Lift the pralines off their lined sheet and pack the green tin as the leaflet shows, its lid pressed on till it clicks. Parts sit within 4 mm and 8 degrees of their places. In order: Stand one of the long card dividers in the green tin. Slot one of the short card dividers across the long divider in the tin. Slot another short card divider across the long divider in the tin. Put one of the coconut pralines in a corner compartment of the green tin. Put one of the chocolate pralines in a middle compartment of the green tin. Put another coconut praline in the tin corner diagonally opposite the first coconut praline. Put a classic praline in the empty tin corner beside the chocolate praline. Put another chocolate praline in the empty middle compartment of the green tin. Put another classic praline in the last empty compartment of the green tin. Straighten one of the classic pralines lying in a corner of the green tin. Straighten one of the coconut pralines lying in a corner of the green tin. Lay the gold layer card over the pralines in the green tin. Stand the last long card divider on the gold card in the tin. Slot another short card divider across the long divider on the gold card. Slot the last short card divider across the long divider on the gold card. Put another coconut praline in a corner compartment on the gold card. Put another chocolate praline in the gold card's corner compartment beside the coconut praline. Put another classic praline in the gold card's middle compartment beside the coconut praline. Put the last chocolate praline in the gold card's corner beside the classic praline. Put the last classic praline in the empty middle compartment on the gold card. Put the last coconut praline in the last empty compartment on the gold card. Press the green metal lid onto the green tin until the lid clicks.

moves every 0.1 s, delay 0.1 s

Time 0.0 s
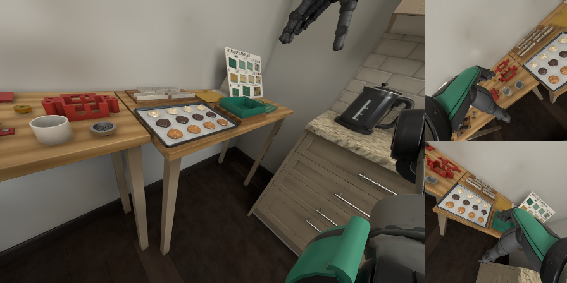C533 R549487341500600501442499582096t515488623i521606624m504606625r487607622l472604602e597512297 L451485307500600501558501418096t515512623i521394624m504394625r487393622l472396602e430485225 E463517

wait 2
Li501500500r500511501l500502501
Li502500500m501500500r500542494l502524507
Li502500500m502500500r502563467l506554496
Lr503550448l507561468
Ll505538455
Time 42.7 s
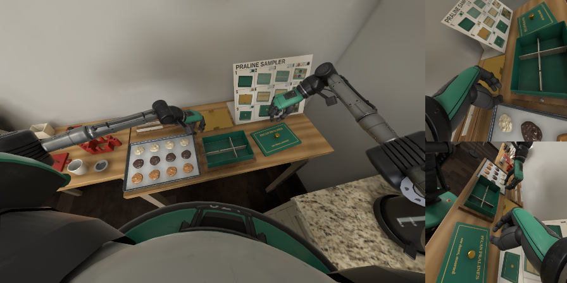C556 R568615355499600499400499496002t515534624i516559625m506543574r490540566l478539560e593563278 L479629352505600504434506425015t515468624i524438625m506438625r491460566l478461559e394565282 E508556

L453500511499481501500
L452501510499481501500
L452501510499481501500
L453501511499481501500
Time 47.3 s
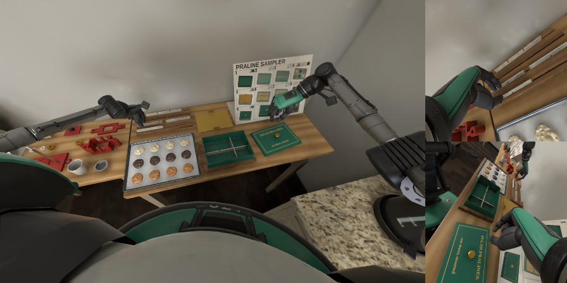C556 R568615355499600499400499496002t515534624i516559625m506543574r490540566l478539560e593563278 L411633368500600500522500402015t515468624i524438625m506438625r491460566l478461559e382556270 E508556

hold
hold
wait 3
L500507500
L500514500
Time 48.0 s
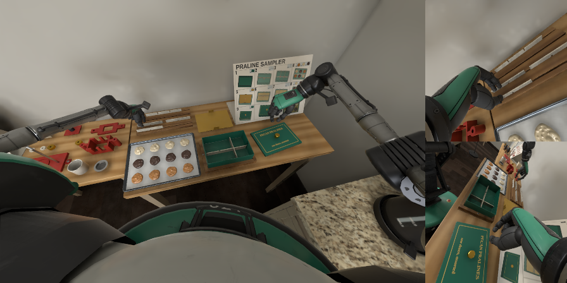C556 R568615355499600499400499496002t515534624i516559625m506543574r490540566l478539560e593563278 L411633368500600500523500403015t515468624i524438625m506438625r491460566l478461559e382556271 E508556

L501518500
L500517500
L500516499
L500513499
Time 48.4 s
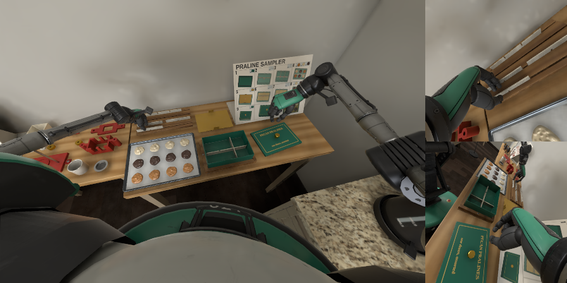C556 R568615355499600499400499496002t515534624i516559625m506543574r490540566l478539560e593563278 L411642368500600500523500403015t515468624i524438625m506438625r491460566l478461559e384560272 E508556

L500507500
L500502500
hold
hold
Lt500495500i500505500m500505500
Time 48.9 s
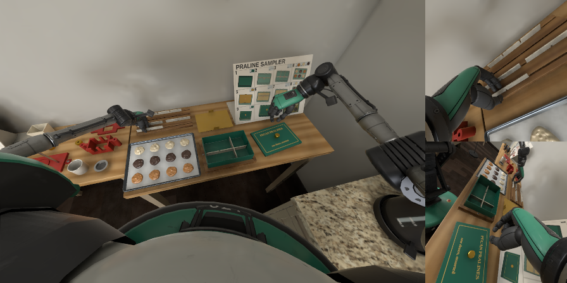C556 R568615355499600499400499496002t515534624i516559625m506543574r490540566l478539560e593563278 L411644368500600500523500403015t515468624i524438625m506438625r491460566l478461559e385561272 E508556

hold
Lt500495500i500506500m500506500
Lt500495500i500506500m500506500
Lt500496500i500506500m500506500
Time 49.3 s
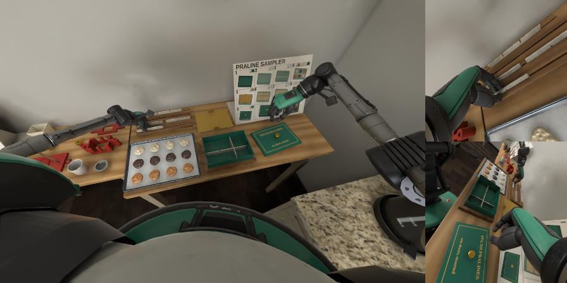C556 R568615355499600499400499496002t515534624i516559625m506543574r490540566l478539560e593563278 L411644368500600500523500403004t515463624i524444626m506444626r491460566l478461559e385561272 E508556

Lt500495500i500505500m500505500
L500493500t500495498i499503498m500502498
L501482500t501489495i498505497m499504496r499499498l500499498
L506473498500504499500t502482492i497507496m499507495r500500497l501500497
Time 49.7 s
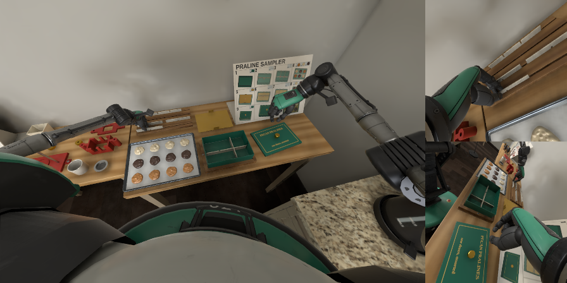C556 R568615355499600499400499496002t515534624i516559625m506543574r490540566l478539560e593563278 L411640368500600500523500403000t515461624i524447625m506446625r490460565l478461559e384559271 E508556

L515470495500510499500m499508496r500500497l501499497
L524471493500515499500i498508497r500500497l501499497
L530476491500518499500t502485495r500500497
L534484490499518500500r500500497l500500498
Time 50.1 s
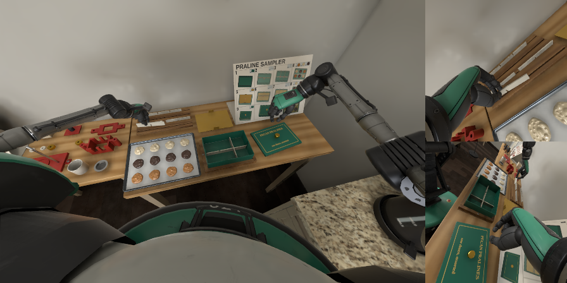C556 R568615355499600499400499496002t515534624i516559625m506543574r490540566l478539560e593563278 L419629366501600500506500400000t515460623i523446625m506447625r490460561l479460555e381555270 E508556

L537492489499518500500r500500497l500500498
L539497488499519499500
L540500488499519499500r500499498l500499498
L541500488500519499500e505503507
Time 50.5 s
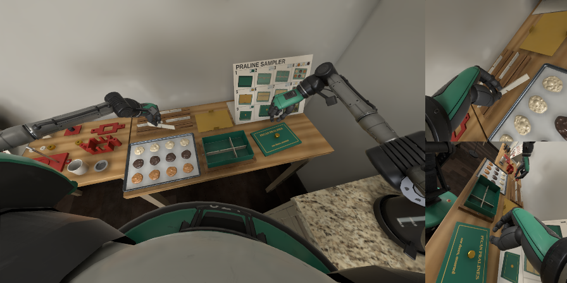C556 R568615355499600499400499496002t515534624i516559625m506543574r490540566l478539560e593563278 L435626361500600499478499402000t515460624i524446625m506447625r490460558l479460553e381554270 E508556

L541500487500518499500
L541499488499518499500r499499499l500499499
L540500487499519499500
L540499488500519499500
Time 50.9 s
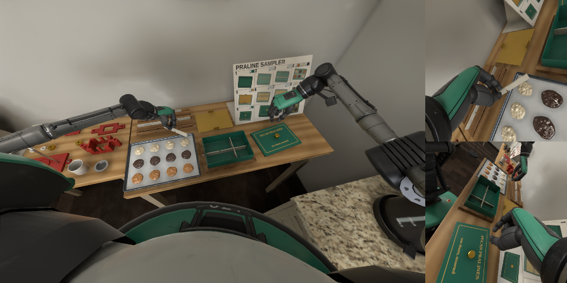C556 R568615356499600499400499496002t515534624i516559625m506543574r490540566l478539560e593563278 L453626355501600498452499412000t515460624i524446626m506447625r490459557l478458552e384557274 E508556

L540500488500518499500r500499499l500500499
L541500488499518499500
L540499488499518499500
L540499488500518499500
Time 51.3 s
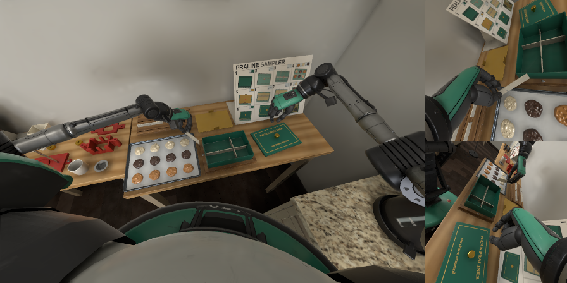C556 R568615355499600499400499496002t515534624i516559625m506543574r490540566l478539560e593563278 L471626350501600498429499429000t515460624i524446626m506447625r490458556l478458551e389561279 E508556

L540500487500518499500
L540500487499518499500
L540499488499519499500e522507518
L540500488500518499500e523506518
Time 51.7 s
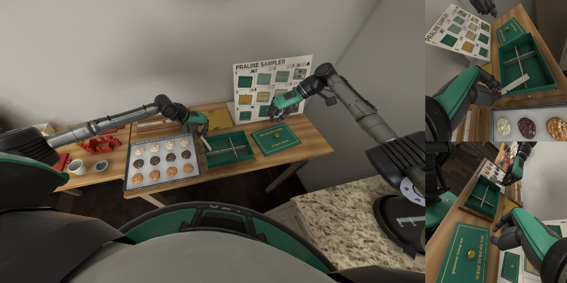C556 R568615356499600499400499496002t515534624i516559625m506543574r490540566l478539560e593563278 L488627344501600497413499451000t515460624i524446626m506447625r490458556l478458551e397566285 E508556

L539500489500517499500
L533499490500515499500
L524499493500511499500
L515499495500507499500
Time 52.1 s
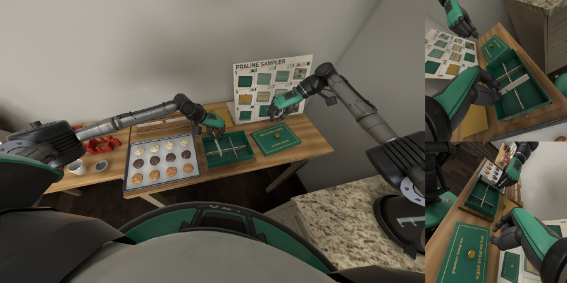C556 R568615355499600499400499496002t515534624i516559625m506543574r490540566l478539560e593563278 L505626339501600496403500475000t515459624i524446626m506447625r490458556l478458551e409569293 E508556

hold
hold
L499500500
hold
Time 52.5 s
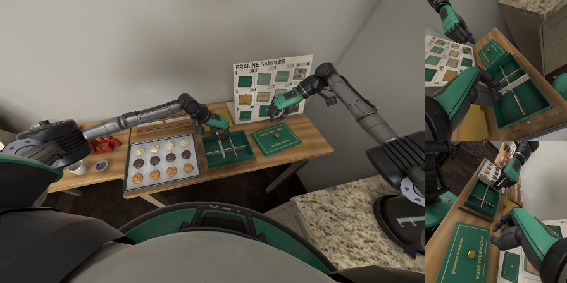C556 R568615355499600499400499496002t515534624i516559625m506543574r490540566l478539560e593563278 L506626339501600496402501478000t515459624i524446626m506447625r490458556l478458551e410569294 E508556

hold
L499502499499500496500
L498505498498500492500
L498505499498500494500
L499504499t501486494i498509496r500499500
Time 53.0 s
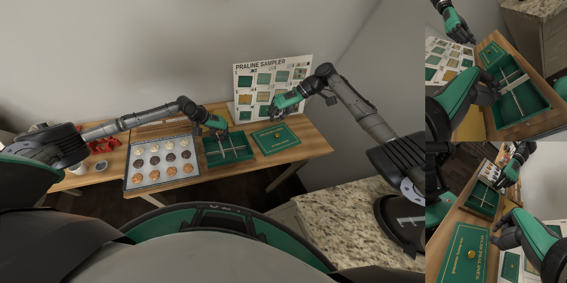C556 R567615355499600499400499496002t515534624i516559625m506543574r490540566l478539560e593563278 L506627338507600495403506478000t515459624i524446626m506447625r490458556l478458551e409570292 E508556

L500504499
L500505500
L500505502
L499504503
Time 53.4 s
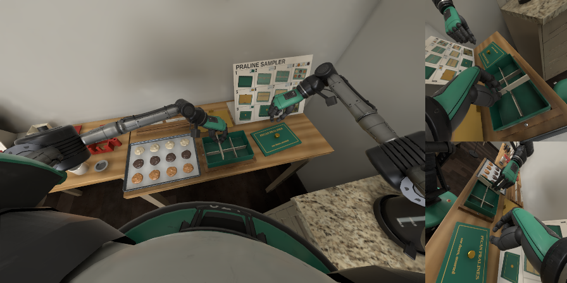C556 R568615355499600499400499496002t515534624i516559625m506543574r490540566l478539560e593563278 L506629338509599494403507478000t514460624i524447625m506447625r490457556l478458551e409571291 E508556

L499504502503500501500
L500504500505500501500
L501505498505500501500
L500507498503500501500
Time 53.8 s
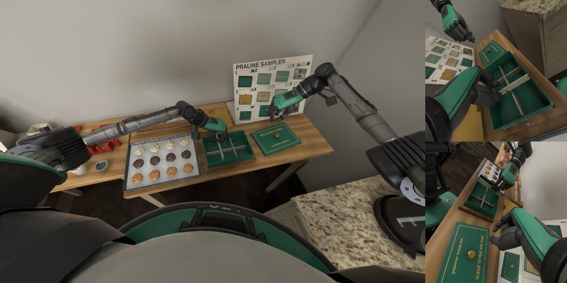C556 R568615355499600499400499496002t515534624i516559625m506543574r490540566l478539560e593563278 L506631339508600498403507479000t515460624i524447625m506447625r490457556l478458551e409572291 E508556

L500510498502500500500
L500512499
L500513500
L500512500
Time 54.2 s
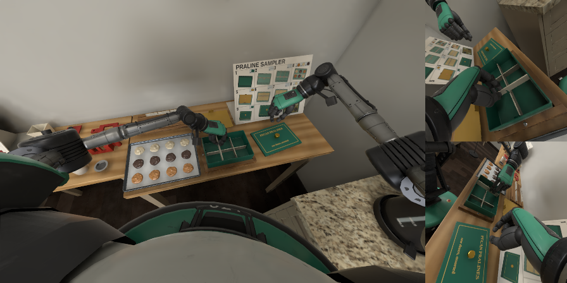C556 R568615355499600499400499496002t515534624i516559625m506543574r490540566l478539560e593563278 L506635339507600501403507479000t514460624i524447625m506447625r490457556l478458551e409573290 E508556

L501509499
L501507500
L499505500
L498502499
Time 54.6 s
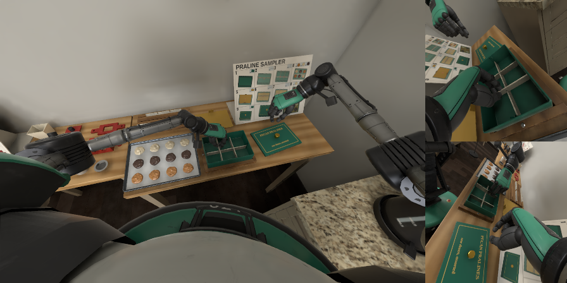C556 R568615355499600499400499496002t515534624i516559625m506543574r490540566l478539560e593563278 L506640339507600501403507479000t514460624i524447625m506447625r490457556l478458551e411575289 E508556

L500501500
L502501500
L501503500
L499504500
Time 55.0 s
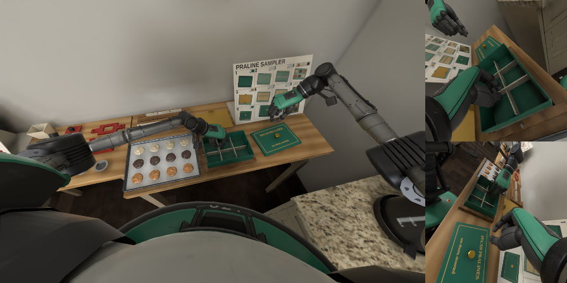C556 R568615355499600499400499496002t515534624i516559625m506543574r490540566l478539560e593563278 L506641339508600501403508479000t514460624i524447625m506447625r490457556l478458551e411575289 E508556

L499506499
L500506499
hold
L500501500
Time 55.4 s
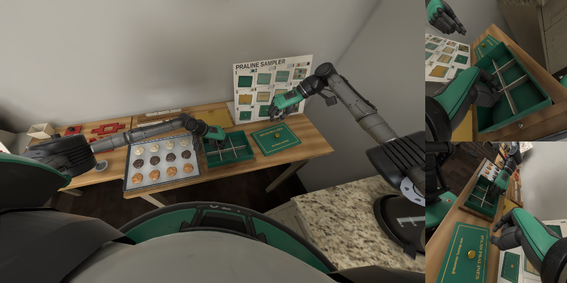C556 R568615355499600499400499496002t515534624i516559625m506543574r490540566l478539560e593563278 L506643339508600501403508479000t514460624i524447625m506447625r490457556l478458551e412576289 E508556

hold
hold
Lt501489496i499506498m500506497
Lt500496499i500502499m500502499
Lt500501500i500499500m500499500
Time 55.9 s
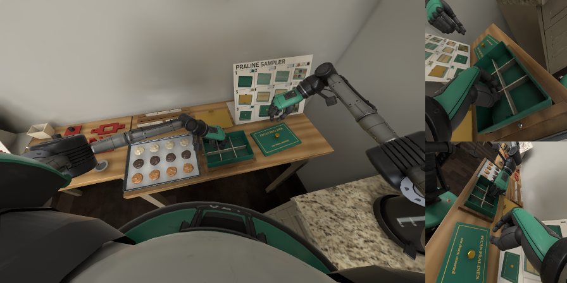C556 R568615355499600499400499496002t515534624i516559625m506543574r490540566l478539560e593563278 L506644339508600501403508479000t514460624i524447625m506447625r490457556l478458551e412576289 E508556

Lt500501500m500499500
Lt500502500i499498500m500498500
Lt500502500i500498500m500498500
Lt500506500i500494500m500493500r500501501l500501501
Li500494500r500500503
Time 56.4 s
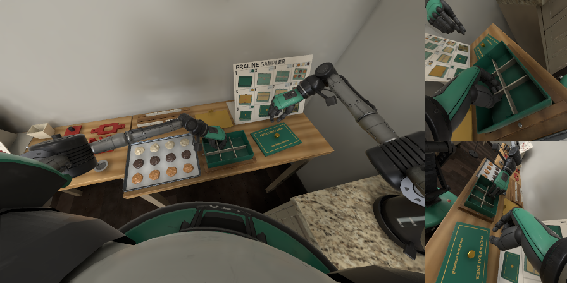C556 R568615355499600499400499496002t515534624i516559625m506543574r490540566l478539560e593563278 L506644339507600501403508479004t514463624i524444625m506444625r490457556l478458551e412576289 E508556

Li500495500r500501504l501502505
Lt501502500r500503505l501501504
Lr500502506l501501506
hold
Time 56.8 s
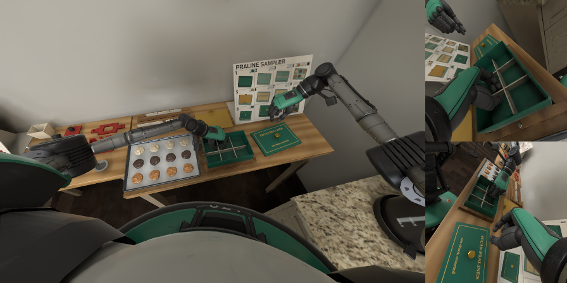C556 R568615355499600499400499496002t515534624i516559625m506543574r490540566l478539560e593563278 L506644339508600501403508479014t514468624i524438625m506438625r490459560l478460555e412576289 E508556

Lr500499503l500501503
Lr500500502l500500502
L500498499
L500492500
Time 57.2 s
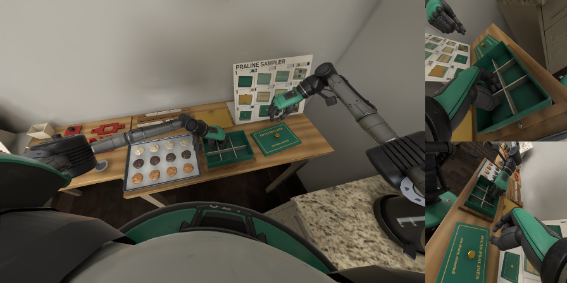C556 R568615355499600499400499496002t515534624i516559625m506543574r490540566l478539560e593563278 L506644339508600501403508479015t515468624i524438625m506438625r490459565l478461559e412576289 E508556

L500484500
L500476500
L500472500
L499475500
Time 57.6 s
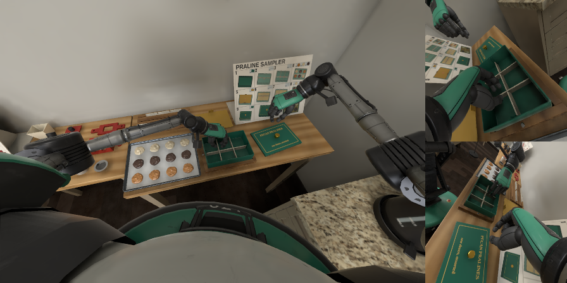C556 R568615355499600499400499496002t515534624i516559625m506543574r490540566l478539560e593563278 L506637338508600501403508479015t515468624i524438625m506438625r490460566l478461560e410574289 E508556

L500482500
L500491501
L500497500
hold
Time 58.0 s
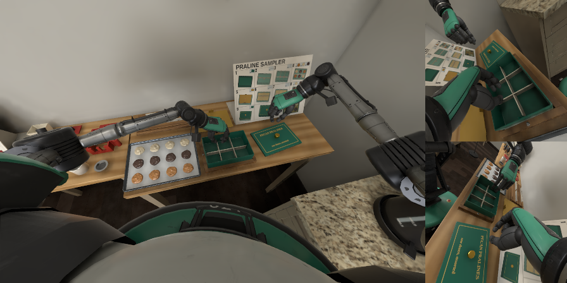C556 R568615355499600499400499496002t515534624i516559625m506543574r490540566l478539560e593563278 L506629339508600501403508479015t515468624i524438625m506438625r490460566l478461560e408572290 E508556

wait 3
Lt500501501i500497501
Lt499510503i499487503m500507494
Lt500525502i497472502m499518476
Lt500536499i493464498m500517461
Lt501533497i494470496m500510462
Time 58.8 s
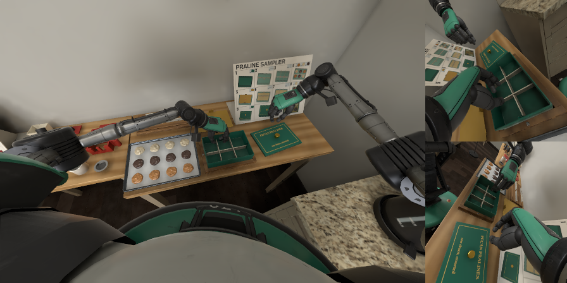C556 R568615355499600499400499496002t515534624i516559625m506543574r490540566l478539560e593563278 L506629339508600501403508479028t514479627i523424628m506448616r490460566l478461560e408572290 E508556

Li494484496m501501475
Li497495498
Lm501499495
hold
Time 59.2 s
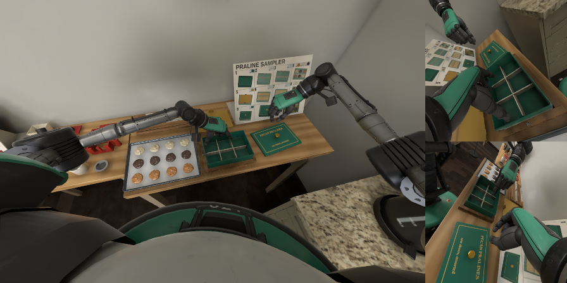C556 R568615355499600499400499496002t515534624i516559625m506543574r490540566l478539560e593563278 L506629339508600501403508479069t515511623i515396624m506457576r490460566l478461560e408572290 E508556

Lm500500499
R500500499500501500500t500495500i499506500 L496500500500499500500t500492501i500504500e497496501
R498500499500505500500t500489500i499511500 L487500502499495501500t500486501i500510500
R497501498500510500500t500485500i499516500 L475501503499491501500t500486499i500510500
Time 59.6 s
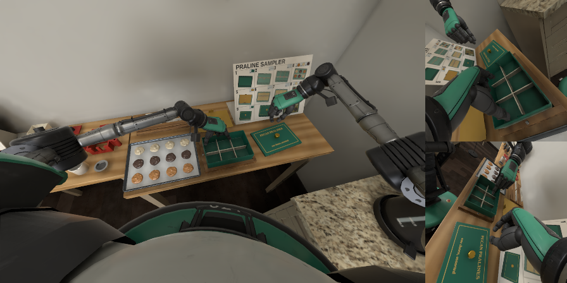C556 R567615355499600499400499497006t515532624i516562625m506543574r490540566l478539560e594563278 L504630339507600501403507477063t515507624i515401626m506456574r490460566l478461560e407571290 E508556

R496502497500514500500t500483500i500517500 L463502504500487501500t499489494i500507498
R495502496501516499500t500486500i500513500 L456502504500484501500t499490489i500508490
R494502495501518499500 L453502505499482501500t500496494i500505493
R494503495500518500500 L452502506499482502500t500497493i500504492
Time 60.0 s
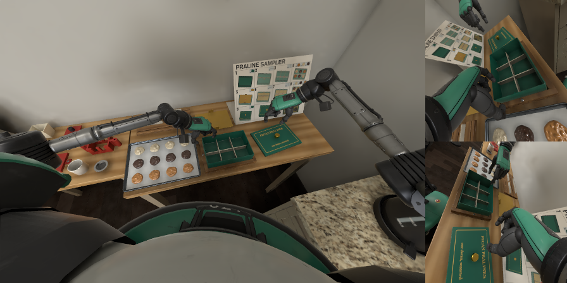C556 R566616354500600500402500519034t515513624i515581625m506543574r490540566l478539560e598566272 L488630341506600501410506457039t515490616i515415620m506456574r490460566l478461560e397567284 E508556

R495503496500518501500 L452503505499482502500t500498498i500502498
R495503496500518501500 L453505506499482502500t500489497i501510500m500500498r500500499l500500499
R495503496500518500500 L455509505499483502500t500499498i500502496m500500501r499500500l501500500
R494502496500518500500 L458514505499483502500t501493497i501506498m500500499r500500499l501500499
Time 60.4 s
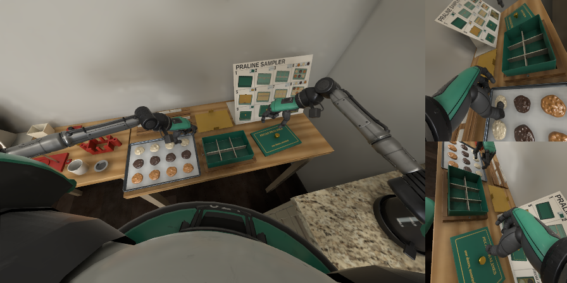C556 R563617352500600499411500545037t515511624i515582625m506543574r490540566l478539560e603569264 L467632344503600501425503434030t515484613i516422617m506456573r490460566l478461559e387561275 E508556

R494502496501518500500 L461520504499483502500t501488497i501511497m500500497r500500497l500500497
R495503496501518500500 L468522504499485502500t500503500i500497499m500500501r500500501l500500501
R494503496500518500500 L477519503500488501500i499493498m500500502l500500501
R494503496500518500500e506499490 L486513502500492501500r500500502
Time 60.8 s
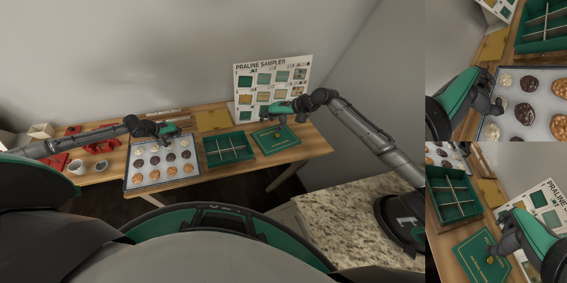C556 R561618351500600500426500568037t515511624i515582625m506543574r490540566l478539560e606571257 L452641345501600500442500418025t516481611i516425613m506457573r490460565l479461559e383559270 E508556

R494503496500518500500 L493506501
R495503496500518500500
R494503495500518500500
R494502496500518500500
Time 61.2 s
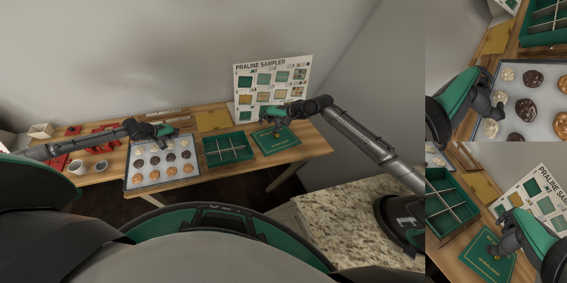C556 R558620349500600500448500585037t515511624i515582625m506543574r490540566l478539560e608571253 L449643346500600500446500416035t515487611i515419612m506456574r490460566l479461559e383560268 E508556

R494503496500518500500
R494503496500518500500 L500500500
R494502496500518500500
R494502496500518500500
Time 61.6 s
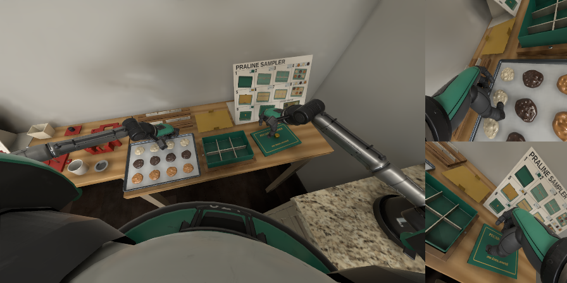C556 R556621347500600500473500596037t515511624i515582625m506543574r490540566l478539560e607574251 L449644346500600500446500416035t515487611i515419612m506456574r490460566l479461559e383560268 E508556

R495503496500518499500
R494503496500518499500
R494502496500518500500
R494503496500518500500
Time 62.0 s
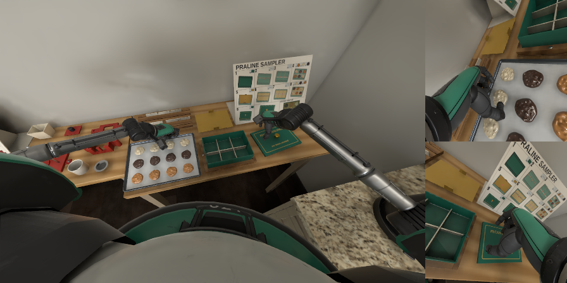C556 R554622346500600500500500600037t515511624i515582625m506543574r490540566l478539560e604579250 L449644346500600500446500416035t515487611i515419612m506456574r490460566l479461559e383560268 E508556

R494503496500518499500e488509505
R494503496500518499500e488509507
R495502496500518500500e486510506
R494503496499518500500e484510506
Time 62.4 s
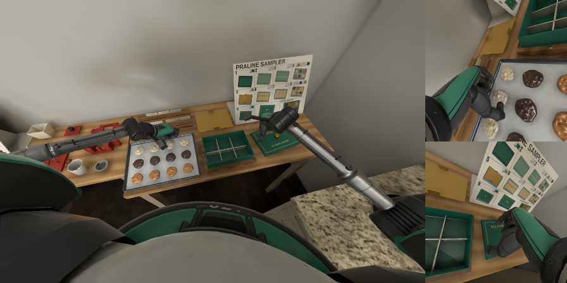C556 R551623344500600500528500596037t515511624i515582625m506543574r490540566l478539560e599582252 L449643346500600500446500416035t515487611i515419612m506456574r490460566l479461559e383560268 E508556

R495502497499517499500
R495503497500515499500
R496502497500512500500
R498501498500508500500
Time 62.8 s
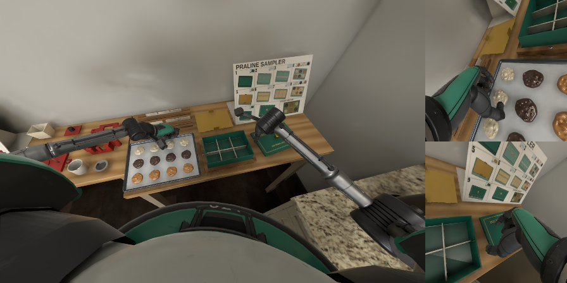C556 R549625342500600500550500587037t515511624i515582625m506543574r490540566l478539560e592587254 L449643346500600500446500416035t515487611i515419612m506456574r490460566l479461559e383560268 E508556

hold
hold
R500500500
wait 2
L495509501
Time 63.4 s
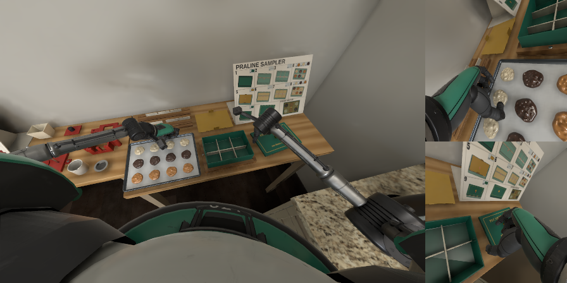C556 R549625342500600500554500584037t515511624i515582625m506543574r490540566l478539560e590588255 L449643346500600500446500416035t515487611i515419612m506456574r490460566l479461559e383560268 E508556

L490518502
L491520501500499500500
L496516500
L499509500
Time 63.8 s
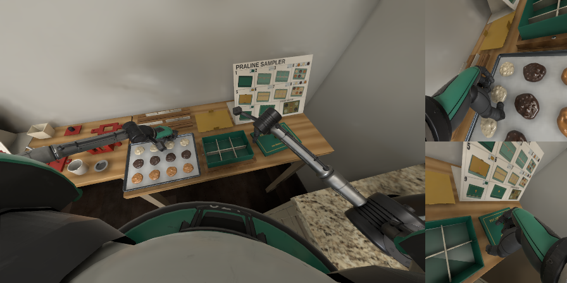C556 R549625342500600500554500584037t515511624i515582625m506543574r490540566l478539560e590588255 L446649346500600500447500415035t515487611i515419612m506456574r490460566l479461559e384562268 E508556

hold
hold
hold
L499503499t501497496i501502496
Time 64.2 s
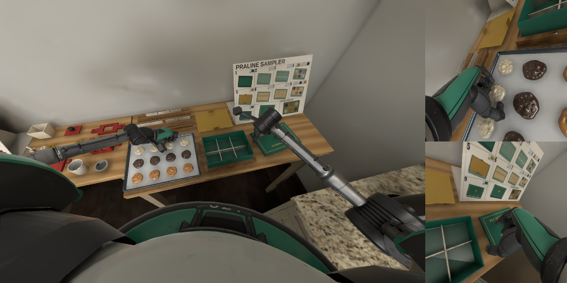C556 R549625342500600500554500584037t515511624i515582625m506543574r490540566l478539560e590588255 L446651347500600500447500415035t515488611i515419612m506456574r490460566l479461559e384563269 E508556

Lt501495495i501504496
L500503500i501505497
Lt500495498i500504499
L500501500t500495500i500505500
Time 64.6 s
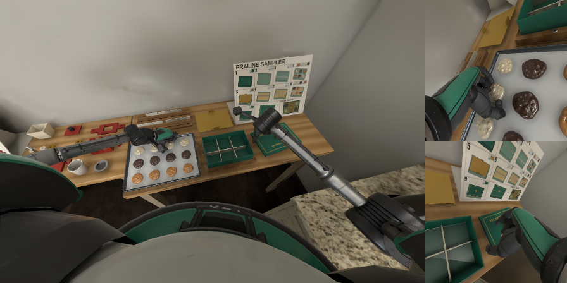C556 R549625342500600500554500584037t515511624i515582625m506543574r490540566l478539560e590588255 L446652346500600500447500415028t516483606i516424608m506456574r490460566l479461559e385564268 E508556

Li501505500
Lt501500500i500501500
Lt500498499i500503499m500500497r500500498l500500498
Lr500500497
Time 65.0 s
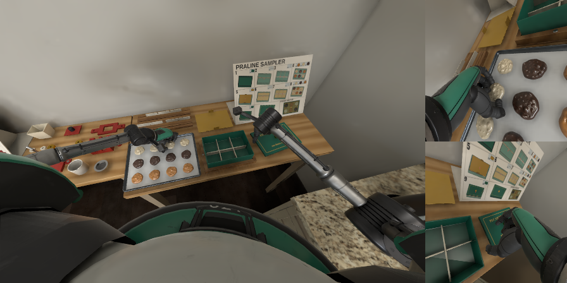C556 R549625342500600500554500584037t515511624i515582625m506543574r490540566l478539560e590588255 L446652346500600500447500415026t517482607i516425608m506456574r490460566l479461559e385564269 E508556

Lt500496499m500500497r500500497l501500497
Lm500500497r500500497
Lm500500497r500500497l501499498
L500497500m500500497l500499498
